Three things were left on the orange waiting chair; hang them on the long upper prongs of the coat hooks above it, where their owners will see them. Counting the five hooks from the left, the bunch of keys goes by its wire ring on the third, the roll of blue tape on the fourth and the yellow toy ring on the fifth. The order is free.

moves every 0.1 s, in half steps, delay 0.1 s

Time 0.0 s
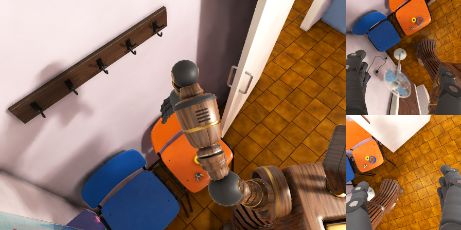C563 R722771406473591533592514537126t500425645i523574647m500574647r477574647e786759329 L503709360500600500599500512126t500576645i523426647m500426647r477426647e531693290

hold
L503506505499494498500
L509516513498486493500
L514532525496474486500
L519546535493462479500
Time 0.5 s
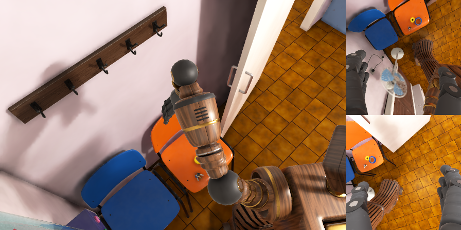C563 R722771406473591533592514537126t500425645i523574647m500574647r477574647e786759329 L504712362503600499598497520126t500576645i523426647m500426647r477426647e531693291

L523556542491454474500
L527560545489448474500
L529564544485446473500
L532564542483444472500
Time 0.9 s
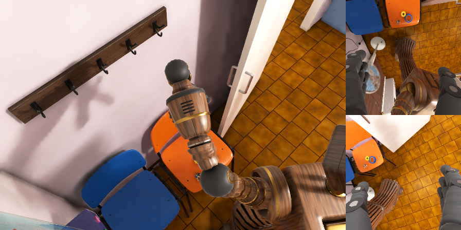C563 R722771407473591533592514537126t500425645i523574647m500574647r477574647e786759329 L511726372526596495579482559126t500576645i523426647m500426647r477426647e524697298

L532564540481444472500
L531564538479446471500
L529566537477448472500
L528566539477448472500
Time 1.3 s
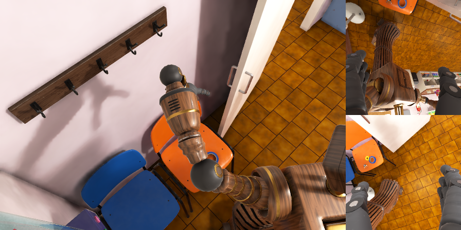C563 R722771407473591533592514537126t500425645i523574647m500574647r477574647e786759329 L518739380546589495548480586126t500576645i523426647m500426647r477426647e519702302

L528566539476446474500
L531564538474448474500
L531564538475448472500
L529566537472448473500
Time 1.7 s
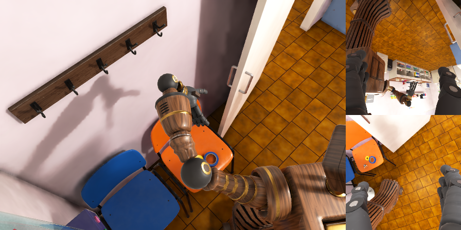C563 R722771407473591533592514537126t500425645i523574647m500574647r477574647e786759329 L526755390566575502502496600126t500576645i523426647m500426647r477426647e510712306

L526564539472450473500
L526562539472450473500
L526562539472450473500
L526562539472450473500
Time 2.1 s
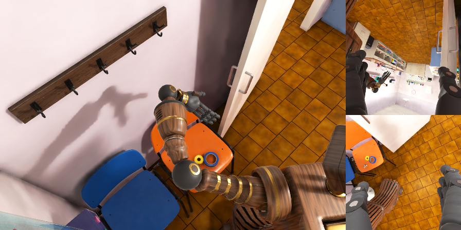C563 R722771407473591533592514537126t500425645i523574647m500574647r477574647e786759329 L532770399577562515465521591126t500576645i523426647m500426647r477426647e503722307

L524558538472450473500
L521556537470450473500
L517556536471450471500
L515556535471450471500
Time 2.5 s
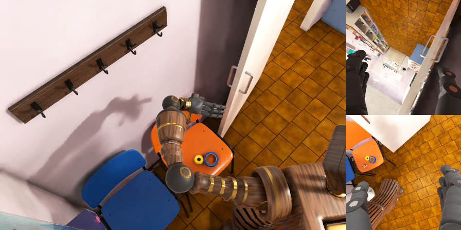C563 R722771407473591533592514537126t500425645i523574647m500574647r477574647e786759329 L537781407580552530444546569126t500576645i523426647m500426647r477426647e499730307

L513554535470450473500
L511552534471452471500
L508550531473452471500
L504548530473450471500
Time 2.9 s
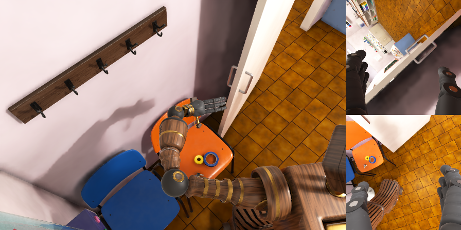C563 R722771407473591533592514537126t500425645i523574647m500574647r477574647e786759329 L540793415576543549438572532126t500576645i523426647m500426647r477426647e494741305

L501546527473450469500
L495546524474452468500
L494542521476456468500
L495536517481462472500
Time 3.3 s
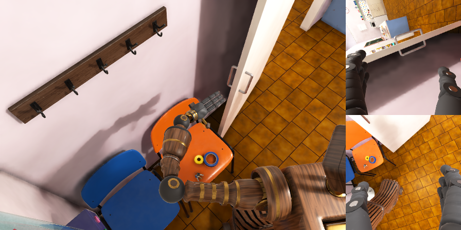C563 R722771406473591533592514537126t500425645i523574647m500574647r477574647e786758329 L539803422564538567453588495126t500576645i523426647m500426647r477426647e491754302

L497526512485470479500
L498516508489480487500
L497510503494488492500
hold
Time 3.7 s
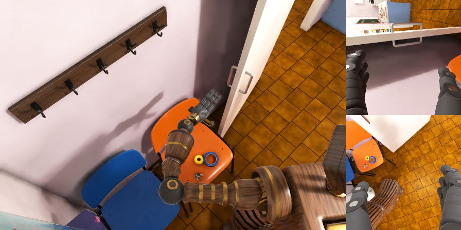C563 R722771407473591533592514537126t500425645i523574647m500574647r477574647e786758329 L538809424555537575469592477126t500576645i523426647m500426647r477426647e491758301

hold
L500498500
hold
hold
L500500500
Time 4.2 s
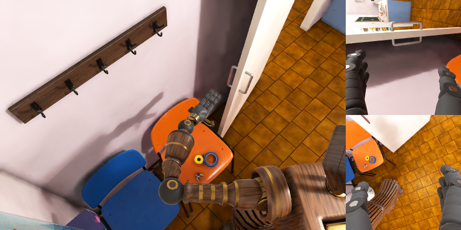C563 R722771407473591533592514537126t500425645i523574647m500574647r477574647e786758329 L538809424555537575470592477126t500576645i523426647m500426647r477426647e491758301

L498502499501498498500
L496504501499494496500
L493506502500492494500
L491510504500490492500
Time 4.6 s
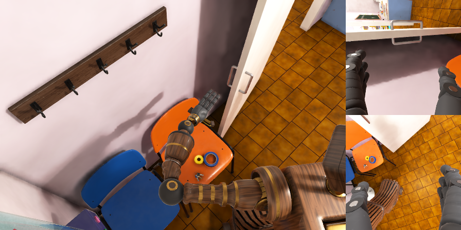C563 R722771407473591533592514537126t500425645i523574647m500574647r477574647e786759329 L537810425553536577473593476126t500576645i523426647m500426647r477426647e490760301

L488512505501488490500
L486514504499486487500
L482518503499484487500e500544485
L480522503500480485500e501552482
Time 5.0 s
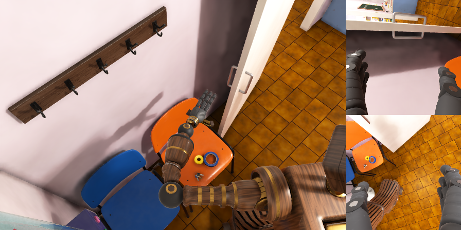C563 R722771407473591533592514537126t500425645i523574647m500574647r477574647e786759329 L534813426547531582485595473126t500576645i523426647m500426647r477426647e490768298

L480524503499478481500e503552482
Re501498498 L479528502498476479500e505554483
L477532502498476479500e507560481
L475536499498474479500
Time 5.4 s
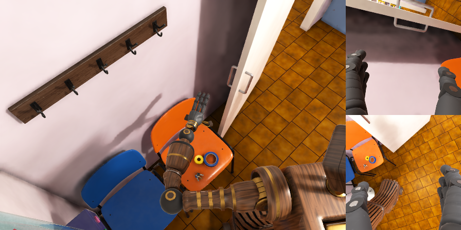C563 R722771407473591533592514537126t500425645i523574647m500574647r477574647e786759329 L529818427538526589502596471126t500576645i523426647m500426647r477426647e491777295

L474538497496472476500
L474542495497470474500
L475546493498468472500
Re501506504 L476550489496468470500
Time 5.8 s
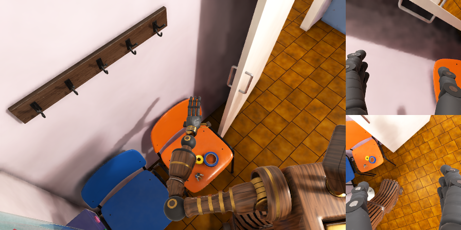C563 R722771407473591533592514537126t500425645i523574647m500574647r477574647e786758329 L522829426520522595530591473126t500576645i523426647m500426647r477426647e495796289

L477554485496466470500
Re499504502 L480558484496466470500
L483560480495466467500
L484562477495464467500
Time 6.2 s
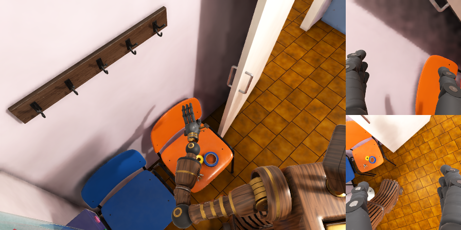C563 R722771407473591533592514537126t500425645i523574647m500574647r477574647e786759329 L518840423503522597554582480126t500576645i523426647m500426647r477426647e501808284

L489564472493464467500
L494568469493464467500
L497570466493464467500
L502570465493466467500
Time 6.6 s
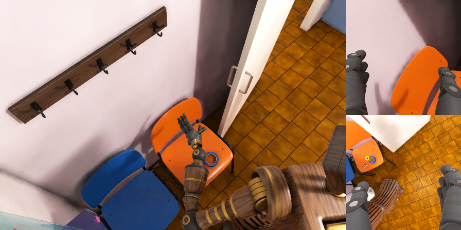C563 R722771406473591533592514537126t500425645i523574647m500574647r477574647e786759329 L515855417482529594577564495126t500576645i523426647m500426647r477426647e513823279

L509568463492466469500
L512568460492466469500
L516566459492466469500
L522564459490466468500
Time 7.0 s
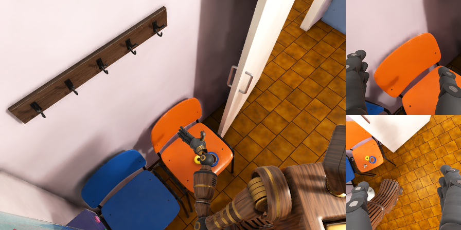C563 R722771407473591533592514537126t500425645i523574647m500574647r477574647e786759329 L517871408467541585589543514126t500576645i523426647m500426647r477426647e527835274

L527562458490468470500
L531560459491470473500
L532554459491470473500
L534550462491472474500
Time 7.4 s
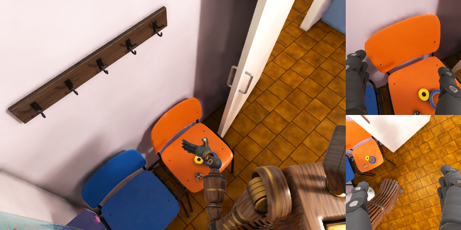C563 R722771407473591533592514537126t500425645i523574647m500574647r477574647e786759329 L523885399458555573591524534126t500576645i523426647m500426647r477426647e543844271

L536546462492474477500
L537542465492476477500
L536536469492478479500
L535532471493480481500
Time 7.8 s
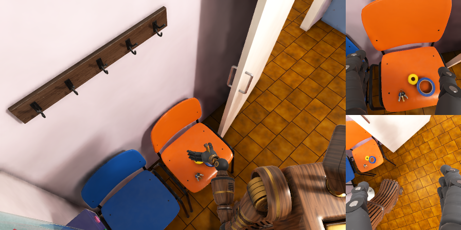C563 R722771406473591533592514537126t500425645i523574647m500574647r477574647e786759329 L531896389456568559585509553126t500576645i523426647m500426647r477426647e559850270

L535528473492482483500
L532524476494484486500
L527518479495486488500
L522516481495488490500
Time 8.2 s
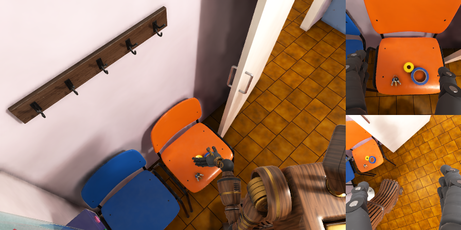C563 R722771407473591533592514537126t500425645i523574647m500574647r477574647e786759329 L538902384457575551579503562126t500576645i523426647m500426647r477426647e567851269

L518512487496492491500
L515508492498494493500
L509506492497496495500
L505502497
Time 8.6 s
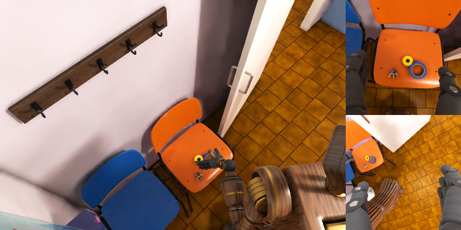C563 R722771407473591533592514537126t500425645i523574647m500574647r477574647e786759329 L542904381459579546575500567126t500576645i523426647m500426647r477426647e572852269

hold
hold
hold
R501502498e499502502 L498502499
R501510498e500512500 L498510499e502510501
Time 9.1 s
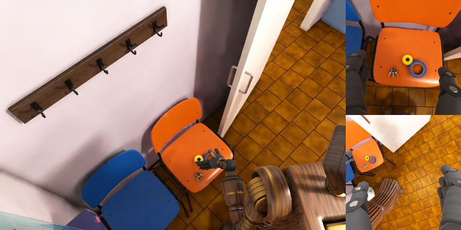C563 R722771406473591533592514537126t500425645i523574647m500574647r477574647e786759329 L542904381459579546575500567126t500576645i523426647m500426647r477426647e572852269

R500522500e500524500 L501522498e502522501
R500534500e499538502 L500534500e504534501
R500544500e499558512 L500544500e504540501
R501552498e499568518 L500552500e504542501
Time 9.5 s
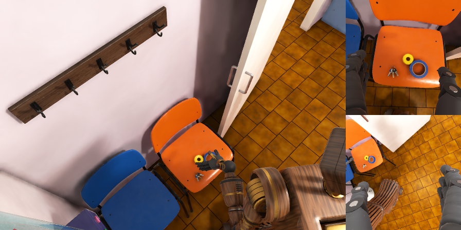C563 R722779407473591532592514537126t500425645i523574647m500574647r477574647e786768331 L542912381459579546574500567126t500576645i523426647m500426647r477426647e573859269

R501552498e499558510 L500552500e504544501
R502544499e500544500 L500544500e502544501
R501542496e500542500 L501542498e502542501
R501542496e500542500 L501542498e502542501
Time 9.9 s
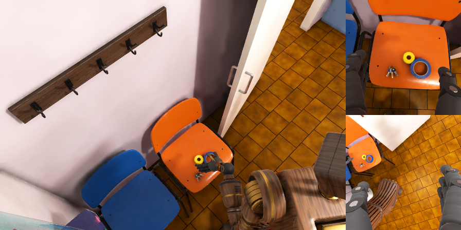C563 R722790407474591532592514537126t500425645i523574647m500574647r477574647e786780332 L542923381459579546575500567126t500576645i523426647m500426647r477426647e573869269

R501544498e500542500 L500544500e502542501
R502546501e500544500 L500544500e500542500
R502544499e500544500 L500542500e500542500
R501544498e500544500 L498542499e500542500
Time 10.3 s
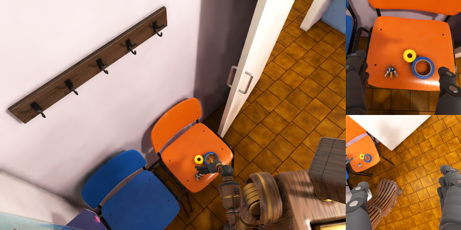C563 R722800407474591532592514537126t500425645i523574647m500574647r477574647e786790332 L542933381459579546575500567126t500576645i523426647m500426647r477426647e573879269

R501544498e500544500 L498544499e502544501
R501542498e500542500 L500542500e502544501
R501536498e501528490 L500534500e500542500
R501524498e501506482 L500522500e500534500
